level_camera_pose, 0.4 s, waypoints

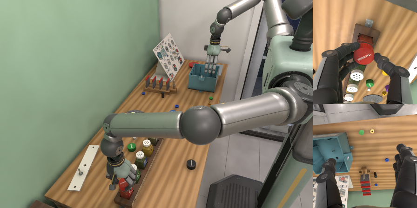R 321 589 1157, -1 100 1, -37 0 -93, 126, tips 0 -75 145, 23 74 147, 0 74 147, -23 74 147. L -175 741 460, 1 100 4, -99 0 16, 40, tips 0 27 145, 23 -19 146, 0 -30 147, -23 -19 145. Base. Camera 859, -3 60 80, 100 5 0
R580647539499600501463500407126t500500500i500500500m500500500r500500500 L456685365501600504401500516040t500500500i500500500m500500500r500500500 B500500500

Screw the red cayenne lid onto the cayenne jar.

L457686366504600502450500587025t500488496i500503499m500512498r500505499
